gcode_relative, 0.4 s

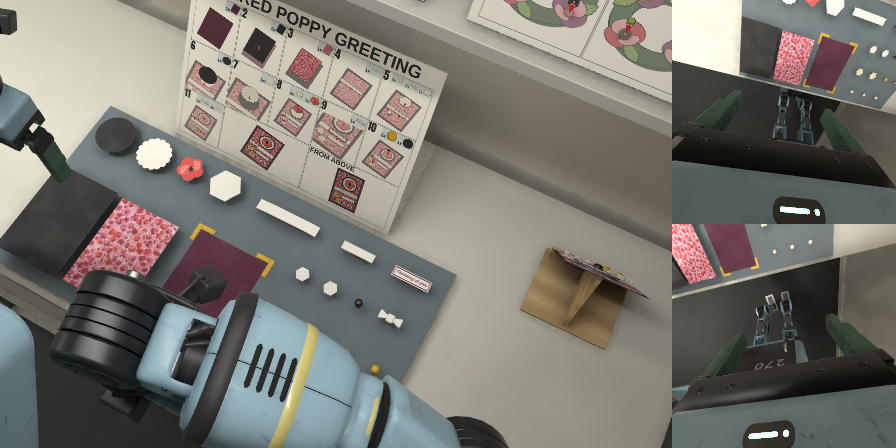R 266 -132 375, 0 0 -100, 0 -100 0, 110. L 423 184 359, 0 0 -100, 0 -100 0, 110. Base. Camera 203 -351 1107, 37 19 -91, 46 -89 0

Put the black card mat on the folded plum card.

M100 (base) -1.0 14.7 -1.0
